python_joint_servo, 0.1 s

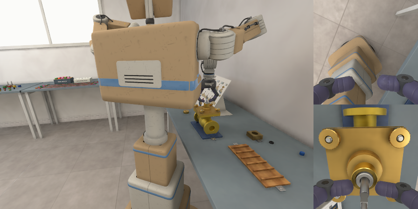R joints 108 31 -118 135 -65 -7 74, 286 -216 181, 8 3 -100, -44 90 0, 24, tips 0 -22 129, 0 18 130. L joints 132 35 -116 123 -71 27 -38, 327 250 317, 0 0 -100, 84 -54 0, 25, tips 0 21 130, 0 -20 131. Torso joints 639. Base. Camera -650 -309 504, 86 38 -34, 39 -92 -5
right.servo_j([1.878, 0.534, -2.060, 2.364, -1.136, -0.126, 1.298])
right.gripper.move(0.024)
right.move_thumb(0.000, -0.022, 0.129)
right.move_index(0.000, 0.018, 0.130)
left.servo_j([2.298, 0.619, -2.032, 2.146, -1.244, 0.478, -0.671])
left.gripper.move(0.025)
left.move_thumb(0.000, 0.021, 0.130)
left.move_index(0.000, -0.020, 0.131)
torso.move(0.639)
base.move(0.000, 0.000, 0.000)

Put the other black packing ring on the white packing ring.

right.servo_j([1.967, 0.581, -2.019, 2.410, -1.163, -0.027, 1.310])
right.move_thumb(0.000, -0.021, 0.130)
right.move_index(0.000, 0.019, 0.131)
left.servo_j([2.299, 0.619, -2.032, 2.147, -1.244, 0.478, -0.669])
left.move_thumb(0.000, 0.022, 0.130)
left.move_index(0.000, -0.020, 0.130)
